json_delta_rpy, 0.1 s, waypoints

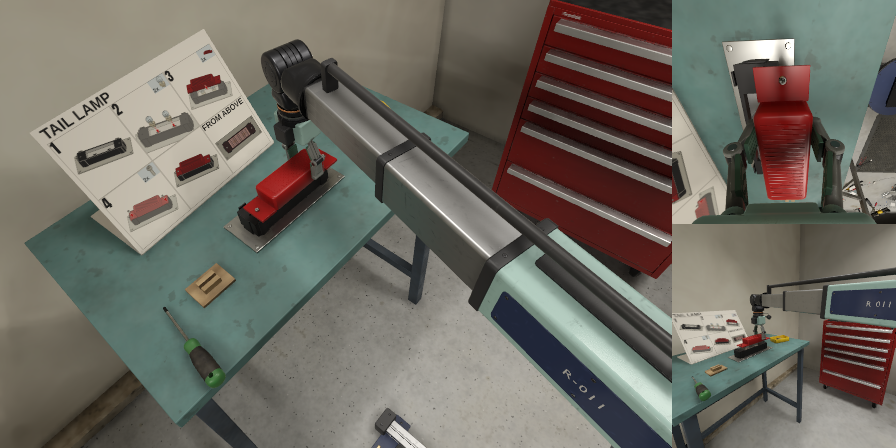R 824 -184 104, 0 0 -100, -100 -1 0, 57. Base. Camera 298 238 733, 46 -43 -78, -74 -67 -7

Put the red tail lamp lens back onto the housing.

{"arm": {"position": {"x": 34.9, "y": -0.6, "z": -19.7}, "rotation": {"roll": 0.1, "pitch": -0.2, "yaw": 0.0}, "grip": 0.48}, "base": {"forward": 0.3, "left": 0.0, "turn_left": 0.0}}
